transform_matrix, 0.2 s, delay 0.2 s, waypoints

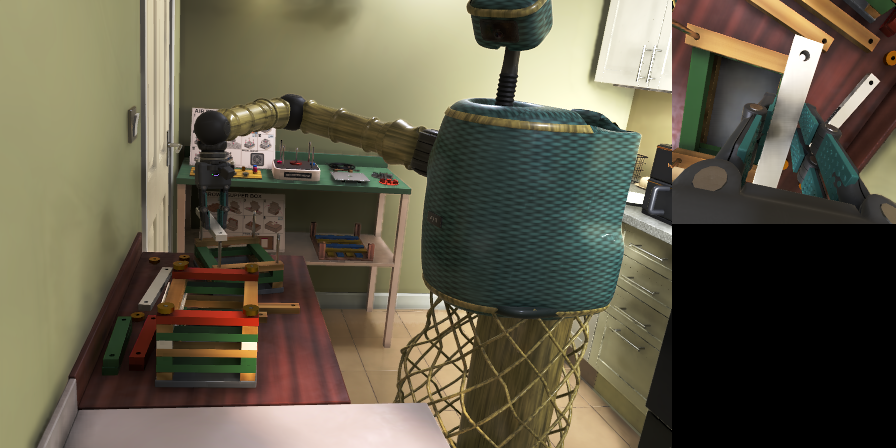R 679 -265 177, -1 17 -98, 100 2 0, 27. Base. Camera 990 1165 626, -40 -87 -29, -92 39 9
matrix: -0.016 1.000 -0.006 0.679 0.985 0.017 0.174 -0.265 0.174 -0.003 -0.985 0.177; gripper: 0.027
base: 0.000 0.000 0.000

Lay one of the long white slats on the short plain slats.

matrix: -0.029 0.999 0.018 0.677 0.987 0.026 0.156 -0.264 0.156 0.022 -0.988 0.175; gripper: 0.000
